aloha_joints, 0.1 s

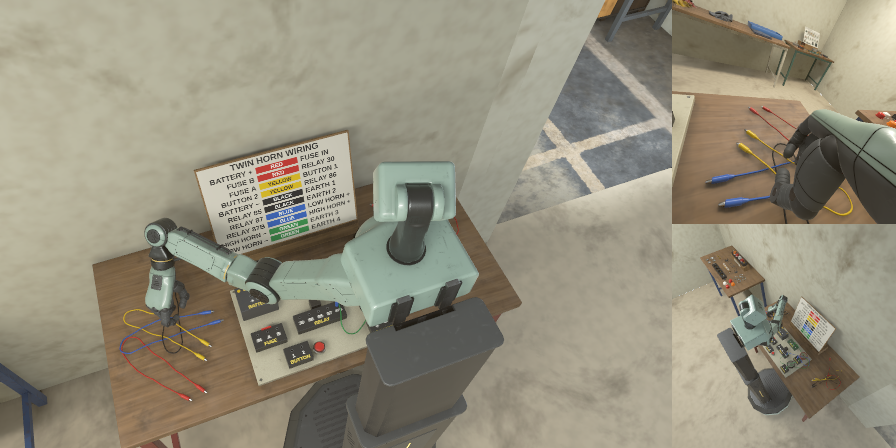R joints -43 41 54 38 -109 -84, 401 461 78, -15 -18 -97, -77 63 0, 9, tips 22 36 128, 23 77 131, 8 52 89, -13 49 80. Torso joints 690. Base. Camera -383 310 1574, 51 -22 -83, -35 -94 3
[-0.759, 0.716, 0.942, 0.656, -1.906, -1.472, 0.08, 0.022, 0.036, 0.128, 0.023, 0.077, 0.131, 0.008, 0.052, 0.089, -0.013, 0.049, 0.080, 0.690, 0.000, 0.000, 0.000]

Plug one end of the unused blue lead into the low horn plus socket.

[-0.750, 0.783, 0.748, 0.586, -1.922, -1.666, 0.08, 0.022, 0.037, 0.128, 0.023, 0.077, 0.131, 0.008, 0.052, 0.089, -0.013, 0.049, 0.079, 0.690, 0.000, 0.000, 0.000]
